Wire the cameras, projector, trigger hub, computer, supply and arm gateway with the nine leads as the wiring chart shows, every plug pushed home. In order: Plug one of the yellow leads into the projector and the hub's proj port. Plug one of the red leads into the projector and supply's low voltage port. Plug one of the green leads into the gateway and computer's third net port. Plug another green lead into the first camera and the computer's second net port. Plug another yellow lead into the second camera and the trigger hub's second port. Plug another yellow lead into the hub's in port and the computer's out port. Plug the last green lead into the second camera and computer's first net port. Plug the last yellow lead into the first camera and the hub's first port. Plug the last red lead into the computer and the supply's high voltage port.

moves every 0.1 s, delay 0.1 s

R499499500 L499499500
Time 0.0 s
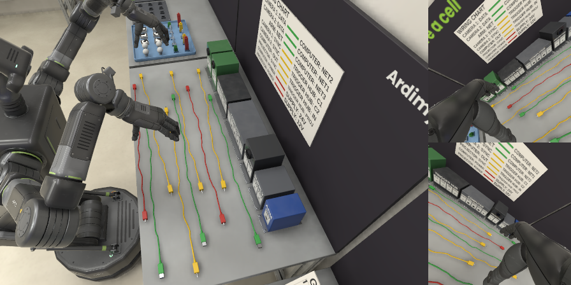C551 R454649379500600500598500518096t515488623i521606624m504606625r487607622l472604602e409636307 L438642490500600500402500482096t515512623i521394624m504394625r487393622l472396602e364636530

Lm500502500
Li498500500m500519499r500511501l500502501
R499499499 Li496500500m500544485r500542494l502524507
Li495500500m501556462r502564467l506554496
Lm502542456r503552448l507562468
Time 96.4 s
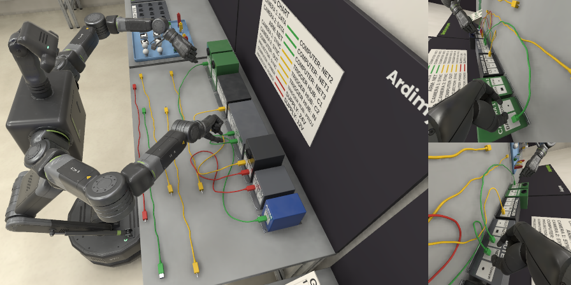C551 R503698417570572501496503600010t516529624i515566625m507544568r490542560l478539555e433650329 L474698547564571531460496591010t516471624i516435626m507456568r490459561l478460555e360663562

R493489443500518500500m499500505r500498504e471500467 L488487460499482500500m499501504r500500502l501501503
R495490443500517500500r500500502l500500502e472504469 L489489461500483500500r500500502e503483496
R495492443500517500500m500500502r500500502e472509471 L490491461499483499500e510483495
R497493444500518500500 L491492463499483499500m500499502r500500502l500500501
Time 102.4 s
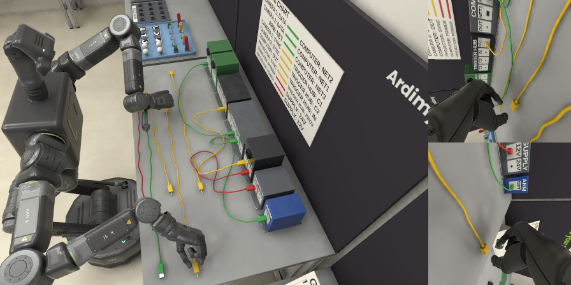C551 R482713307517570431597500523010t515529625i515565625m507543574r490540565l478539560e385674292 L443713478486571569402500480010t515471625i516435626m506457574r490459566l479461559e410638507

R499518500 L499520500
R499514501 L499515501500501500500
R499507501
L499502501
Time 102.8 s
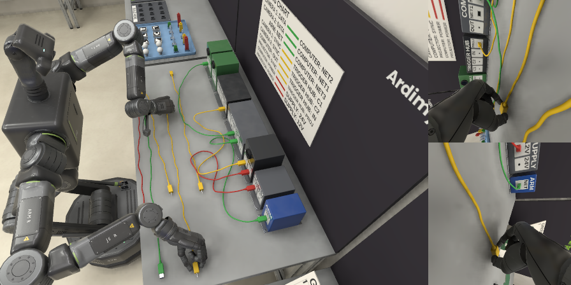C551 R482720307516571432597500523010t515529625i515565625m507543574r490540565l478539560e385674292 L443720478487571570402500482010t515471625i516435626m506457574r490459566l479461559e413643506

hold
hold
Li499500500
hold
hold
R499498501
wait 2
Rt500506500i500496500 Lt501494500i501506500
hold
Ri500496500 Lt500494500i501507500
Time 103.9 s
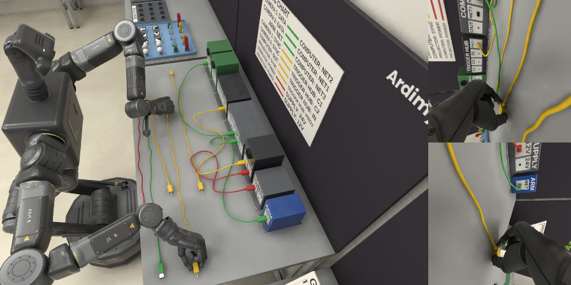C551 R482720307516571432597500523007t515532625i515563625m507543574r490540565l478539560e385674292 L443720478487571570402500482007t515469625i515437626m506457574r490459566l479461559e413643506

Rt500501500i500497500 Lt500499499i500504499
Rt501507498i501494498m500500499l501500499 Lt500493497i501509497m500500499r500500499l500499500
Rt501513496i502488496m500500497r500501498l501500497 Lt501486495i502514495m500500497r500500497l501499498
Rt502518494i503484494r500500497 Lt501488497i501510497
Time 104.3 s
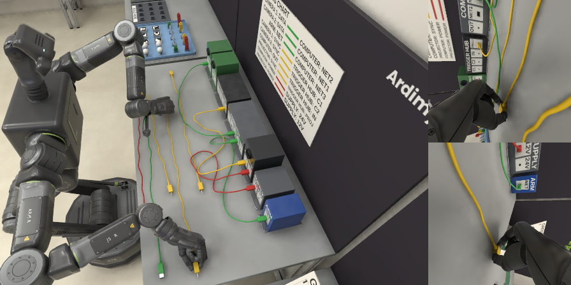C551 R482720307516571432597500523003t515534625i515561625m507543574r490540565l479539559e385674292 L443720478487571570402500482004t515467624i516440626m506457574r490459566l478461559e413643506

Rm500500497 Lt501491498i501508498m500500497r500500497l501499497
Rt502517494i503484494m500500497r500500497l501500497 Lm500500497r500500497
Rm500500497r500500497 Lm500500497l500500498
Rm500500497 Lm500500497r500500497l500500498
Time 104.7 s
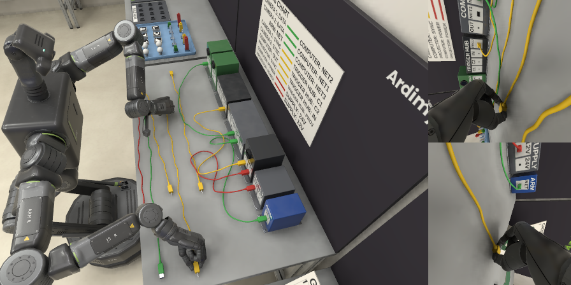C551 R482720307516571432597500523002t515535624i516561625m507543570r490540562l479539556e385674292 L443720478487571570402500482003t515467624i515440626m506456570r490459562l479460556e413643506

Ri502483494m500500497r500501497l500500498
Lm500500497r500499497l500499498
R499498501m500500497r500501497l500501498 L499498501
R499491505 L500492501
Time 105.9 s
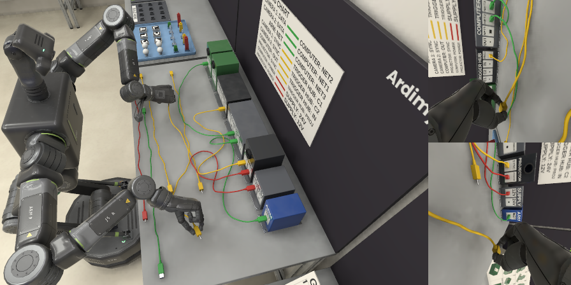C551 R483706333534571438587500549002t515535624i516561625m507545563r490542556l478542551e391670294 L448706483506570571400500508004t515466625i515440626m507455564r490458557l478458551e403633516

R500488560500485500500 L511488514500515500500
R500488561501486500500 L511490514500514500500
R500491562501487500500e533477521 L510492514500514500500
R500492561501487500500e533477523 L511493515499513500500
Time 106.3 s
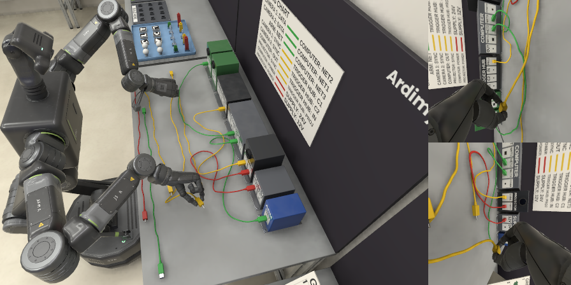C551 R484702356545571446576500564002t515535624i516561625m507545563r490542556l478542551e401664299 L453702487519570568404500527004t516466625i515440626m507455564r490458557l478458551e396632526

R500492561500487500500e534477527 L511493515499513500500
R499493561500487500500e534481530 L511492515500512499500
R500494562500487500500e534480533 L511494514500512499500
R500495561500488500500e533482536 L511495514500512499500
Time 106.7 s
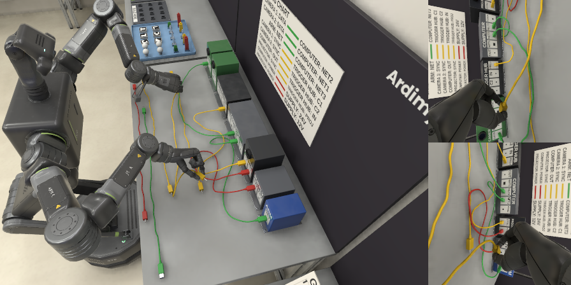C551 R484700380554571454565500576002t515535624i516561625m507545563r490542556l478542551e414655309 L458700492530570564410500543004t516466625i515440626m507455564r490458557l478458551e388634535

R500496561500488500500e531485536 L511497515499512500500
R500497561501488499500e529488539 L511497515500512500500
R501497561501488499500e527489540 L511498515500512500500
R500498560500488500500e525491541 L511498514500512500500t500490497i502510496r500499499e485513516
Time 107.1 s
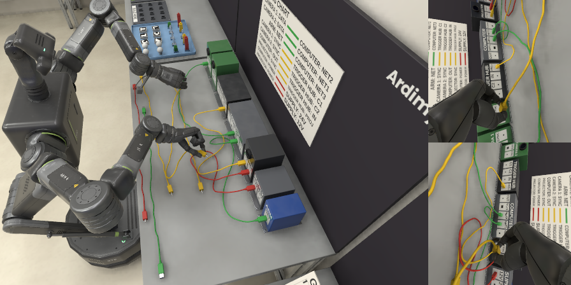C551 R485699403560571463552500585002t515535624i516561625m507545563r490542556l478542551e426649323 L463699498540570559417500556004t516466625i515440626m507455564r490458557l478458551e381636542

R500498561500487500500e523494542 L511498514500512500500t500492497i502509497e486518517
R500500561501487500500e521496543 L512500515499512500500e487518515
R501501560501487500500 L512501515499512499500t500490497i501510497
R502500559501487499500 L512501514500513499500t501492498i501508498m500500499e489511510
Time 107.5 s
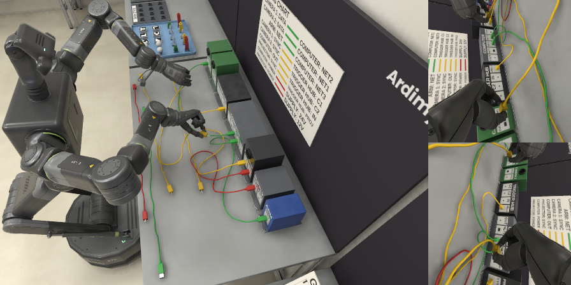C551 R486699427565571474537500593002t515535624i516561625m507545563r490542556l478542551e435646339 L468699503548571551427500569004t515467624i516440626m507455564r490457556l478458551e376642548

R502501559500487499500 L512502513500513500500e492513509
R502503558500486499500 L512503514500513500500i501508497
R502504559500486500500 L513504514500514500500t501490497i501510496e495507505
R504505559501485500500 L514505515500515500500t501488497i501512496e497508504
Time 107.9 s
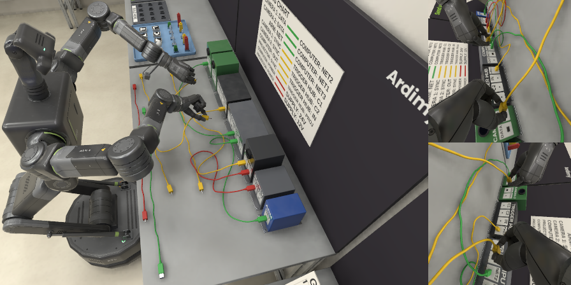C551 R487700450569571485521501598002t515535624i516561625m507545563r490542556l478542551e441646355 L474701508556571543440500580004t515467624i516440626m507455563r490457556l478458551e372646552

R504505558501484500500 L515506514500515500500t501490497i501510497e501510503
R506507554501484500500 L515507514500516500500t501488497i502511497e503517504
R507507551501483499500 L516507513501516499500t501487496i502512496e506523504
R509512547501482499500 L517511513501518500500t501491497i501509497e509535504
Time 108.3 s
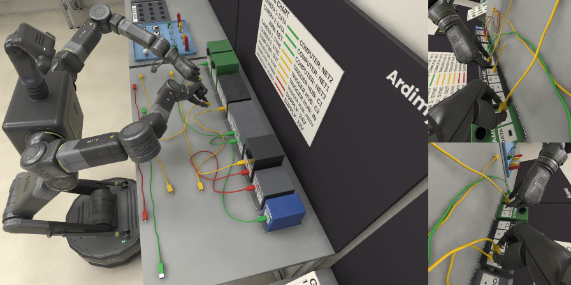C551 R489703473570571499501500600002t515535624i516561625m507545563r490542556l478542551e444649372 L480703513564571530457500590004t515466624i516440626m507455563r490457556l478458551e372649553

R511514543500480500500 L519513513500519500500t501490497i501511497
R514514535501484500500 L519514510499516499500t502488496i502512496
R515514524 L517515507500510499500t502486496i503514495
R511510512 L511510502
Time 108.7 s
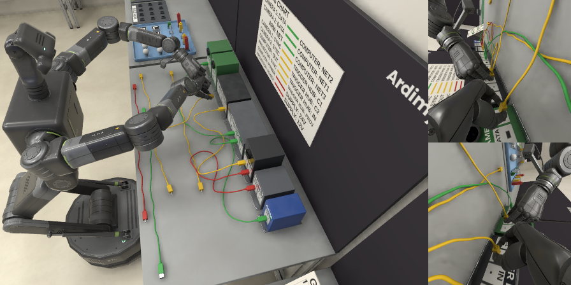C551 R494708490569571515479500598002t515535624i516561625m507545563r490542556l478542551e444654385 L487709518569571516477501597004t515466624i516440626m507455563r490457556l478458551e376663554

R505504503 Lt501491497i501509497
L500499498t501492498i500507498
hold
Lm500500501
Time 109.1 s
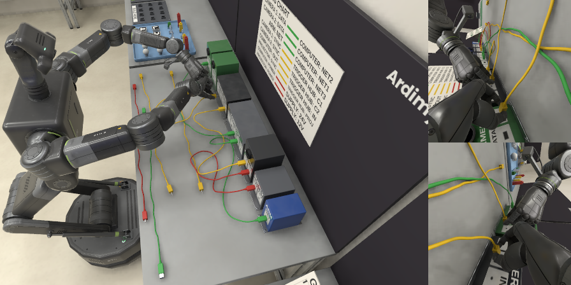C551 R496710492569571516478499598002t515535624i516561625m507545563r490542556l478542551e444657389 L490711518569571515479500598004t515467624i516440626m507455563r490457556l478458551e379666553

hold
hold
R499499498 L499498497
R499499497
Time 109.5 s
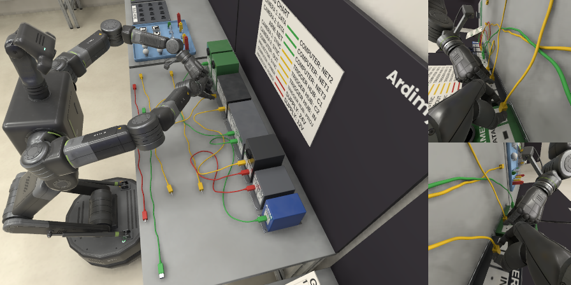C551 R496710492569571516478499598002t515535624i516561625m507545563r490542556l478542551e444658389 L490711519569571515479500598004t515467624i516440626m507455563r490457556l478458551e379666553

hold
L499498498
hold
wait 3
R500500498499500500500 L502498500499498501500
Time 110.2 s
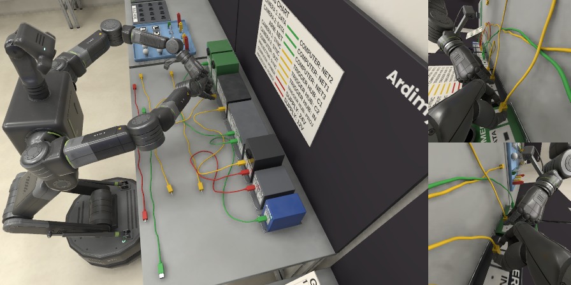C551 R496711491569571516478499598002t515535624i516561625m507545563r490542556l478542551e444658389 L490711518569571515479500598004t515467624i516440626m507455563r490457556l478458551e379666553

R501500499499499501500 L505498501499497502500
R504500499 L508498501
R506499501 L508499500
R505499502 L506499498
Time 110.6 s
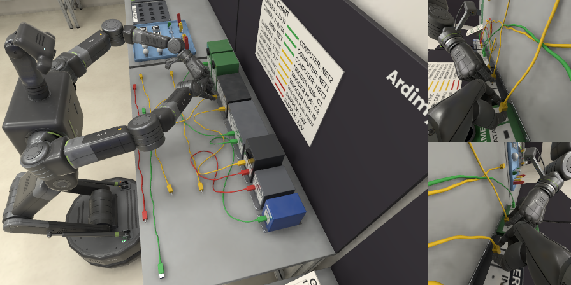C551 R497711491568572515478500597002t515535624i516561625m507545563r490542556l478542551e444659389 L492711519567572516476500597004t515467624i516440626m507455563r490457556l478458551e381665552

R501499503 L503498497
R501499498 L500498501
R502499494 L500498505
R503499495 L501499504
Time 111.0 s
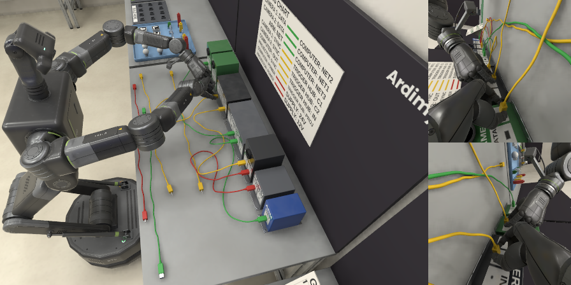C551 R498711492568572515477500597002t516535624i516561625m507545563r490542556l478542551e444660391 L493711519567572516476500597004t516466624i516440626m507455563r490457556l478458551e382666551

R503499499 L503499500t501491498i501510497
R503499501 L503499498t502489497i502511496
Lt502488496i502513495m500500499
Lt501486495i502514495
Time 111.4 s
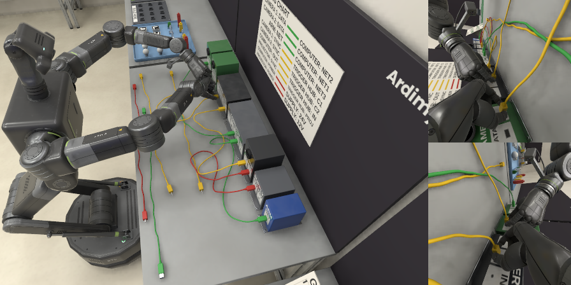C551 R499711492568572516477500597002t516535624i516561625m507545563r490542556l478542551e444661390 L493711519567572516476500597004t516467625i516441625m507455563r490457556l478458551e383666551

Lt501484495i502515495
Lt501482494i502516494
Rt501518494i503481493r500501500 Lt501480493i503518493
Rt502528488i505472487 L502499499500498500500t503471487i506528486m500500501
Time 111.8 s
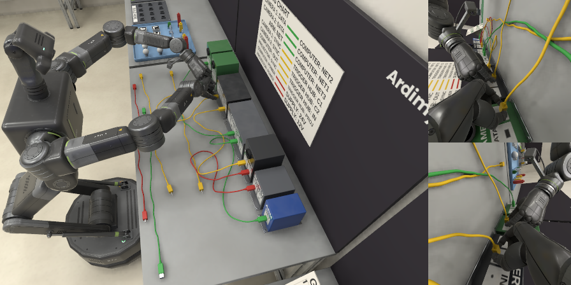C551 R499711492568572516477500597002t516535624i516561625m507545563r490542556l478542551e444661391 L494711519567572516476500597003t516466624i516441625m507455563r490457556l478458551e383666550

R504499499t503532484i506468483 L503499499500497500500t504466484i507532483
R506499498500498500500t503533484i506467483 L505499500i507532483
R507499498500496500500 L506499502501502499500
R507499497500495500500 L507499503500505499500m500500499
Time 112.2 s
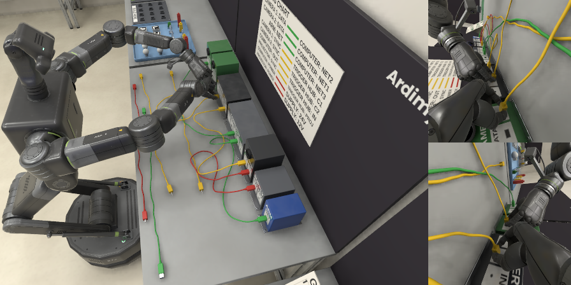C551 R500711492567572517476500597002t516536624i516560625m507545563r490543556l478542551e444662391 L494711519567572518474500597002t516465624i516441625m507455563r490457556l478458551e383666550

R508499497500495499500 L506499503500506499500
R509499498500496499500 L507499503500505500500
R510500498500497500500 L507500504500504500500
R510500498500497500500 L508500504500503500500
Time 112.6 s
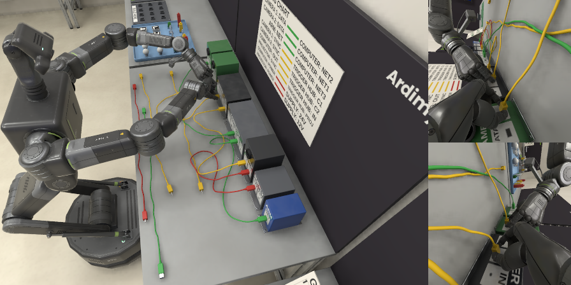C551 R501711492566572521470500595001t518536624i517560625m507545563r490543556l478542551e445666390 L495711519568573512482501598002t518465624i516441625m507455563r490457556l478458551e385669549

R510501498 L508500504501502499500
R511501499 L509500504501501499500t500467484i507533483
L510500504
R512501499
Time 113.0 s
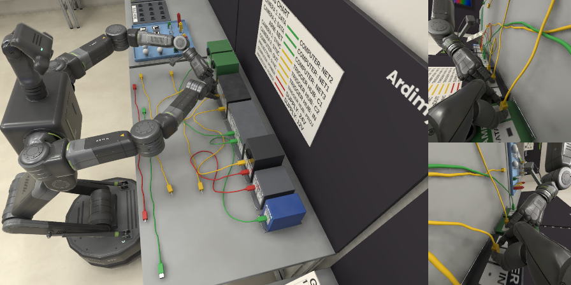C551 R501710492565572523467500594001t519536624i517560625m507545563r490543556l478542551e445668391 L496710520568573510485500599002t519465624i516441625m507455562r490457556l478458551e387670548

R511501499 L510500503
L508499503t501467484
Rt498532485
L508500503
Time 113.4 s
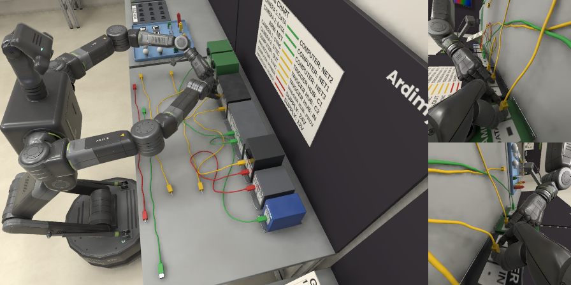C551 R502711492565572523467500594001t519536624i517560625m507545563r490543556l478542551e444668392 L496711520568573510485500599002t519465624i516441625m507455562r490457556l478458551e388670548

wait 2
R502500498t498520492i503479491 L501499500t500479492i504521491e498494502
R496499498t499503499i500496499e501490493 L496499498t500496499i501504499
R495499498t500499500i499501500e501490494 L495499498t500501500i499500500
R495498497t500499500i499501500e500493496 L494498498t500501500i498499500
R493493496t501498500i500501500 L492494497t501501500i499499500
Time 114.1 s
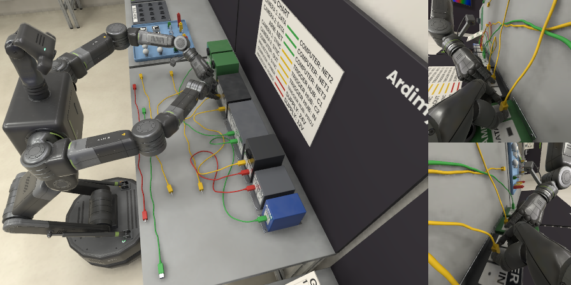C551 R502711492566572522468500595004t518535624i517562626m507545563r490543556l478542551e445666390 L496711520569572511484500599004t519466624i516439626m507455562r490457556l478458551e386668549

R490489494500501499500t501498500i500501500 L489489497500499500500t501502499i500498499
R487485489500507499500t500497500i500502499 L485485498500492500500t500503499i499497499
R485484484500515500500t500498500e496464491 L482482499501485500500
R485483479500520500500e495465490 L481483499501480500500t499502500i500499500m500500502r500501502l500501501
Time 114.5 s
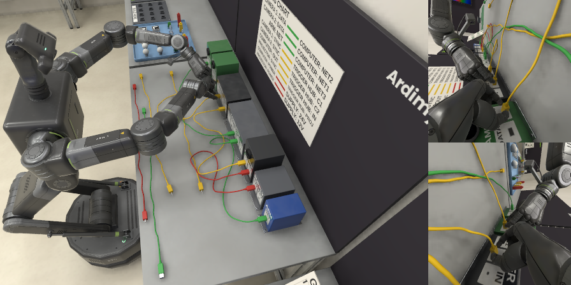C551 R499708490567572520470501596007t519532624i516565626m507545563r490543556l478542551e445660387 L493708520568572513481500598008t519469624i516437625m507455562r490457556l478458551e382666551

R487485475500521500500t498497500i499500500m500499504r500500503l500499501e495472488 L481484500500479500500t498501501m500501505l501502503
R490487470500522500500t497498500i499499500m500498507r500499504l501498505 L481487503500478500500t497501501m500501508r500502506l501503504
R492488466501522500500t497498500m500498507r500497505l500498504 L481488504500479500500m500500505r500501504l501501505e483473501
R492489462501522500500t498499500m500500503r500498505l501498506 L480489506500479500500t498500500m500500503e486485502
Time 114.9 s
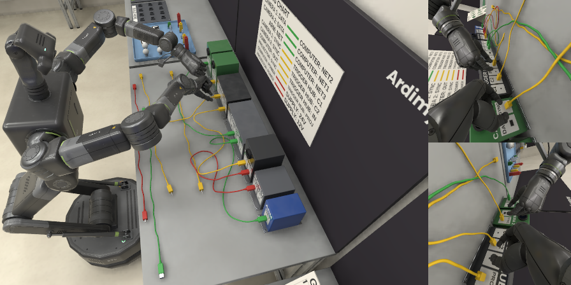C551 R494703481570571502496501600010t518530624i516565625m507543567r490543558l478541552e443648382 L485702521562572531456500590010t517471624i515436625m507456567r490459559l479460554e374653553

R493490457500521500500m499500502r500500504 L479490508500478500500m499500502r500500502l500500503
R494491452500521500500m499500502r500501503l501500504 L478492511500477500500t499500500r500500502
R495493447500522500500t499500500r500500502l500500502 L478493512500478500500m500500502l500500502
R495494444500522500500m500500502e495488474 L477494513500478500500i499500500m500500502r500500502
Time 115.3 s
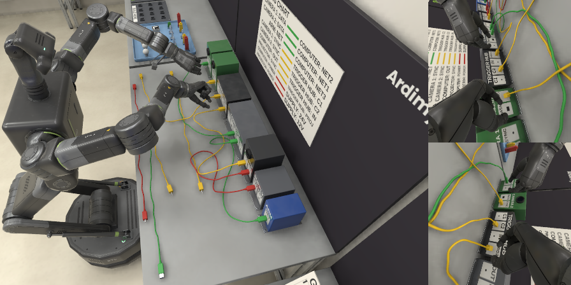C551 R492699465568571484523500597010t516529624i516565625m506542571r490541564l479539558e442643374 L477699525552572547433499574010t516471624i516436625m506457571r490459563l479461558e369649554

R495496442499521500500m500501502r500499501e494489472 L477495513500479500500m500500502r500500502
R495497441499519500500e493490471 L476496514500480499500m500500502
R495499441499519500500r500500501e494495470 L477498514501481499500m500500502r500501501
R496500441499518501500m500501501e493496470 L477499514501482500500
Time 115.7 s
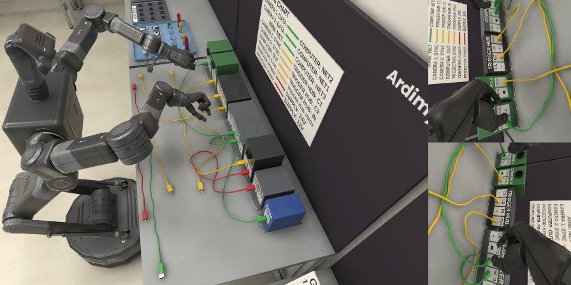C551 R490697443562571466548500588010t515529624i516565625m506543573r490540565l478539559e440640363 L468698531537572559415500553010t515471624i515435625m506457573r490459565l478461559e364650556

R496501440499518501500e492497469 L477500514501482500500
R496503440499518501500e491498469 L476501514500482500500
R496503441500518500500e491501471 L476502515500482500500
R496504441500519500500e490501470 L476504515500482501500
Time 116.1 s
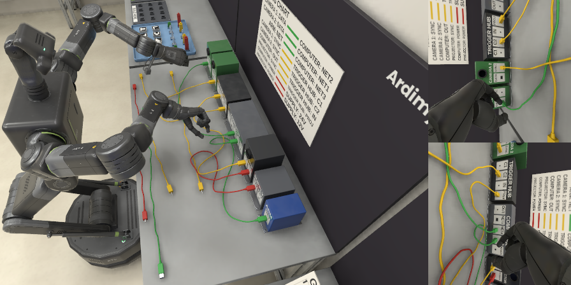C551 R488698421552571453567500574010t515529624i516565625m506544574r490541566l478539559e437638350 L459698537523571566405501532010t515471624i515435625m506457574r490460566l479461559e361651557

R496506441500519500500 L477505515501481501500
R496508442499520500500 L478507514501480500500
R497510444499521500500 L479510513501479500500
R498512451499521500500e495506484 L482512512500479500500
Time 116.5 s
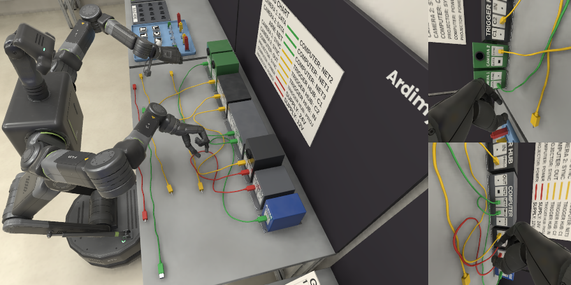C551 R486700398540571442583499556010t515529624i516565625m506544574r490541566l478539559e433640339 L450700543506571570400500508010t515471624i515435625m506457574r490460566l479461559e360651558

R499513459500521500500 L485513511500479501500
R499516469500517500500 L488516508500483501500e514497495
R499517478500513500500 L491517505501487500500e513500496
R498513488 L495512502
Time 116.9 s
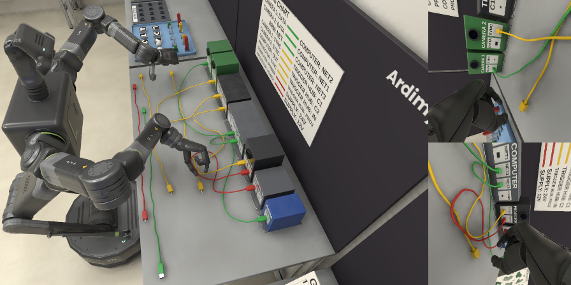C551 R485705382523571433595499532010t515529624i516565625m506544574r490541566l478539559e432643334 L443706548487571569402500482010t515471624i515435625m506457574r490460566l479461559e364652557

R498505496499503500500
L499499500
R499498500
hold
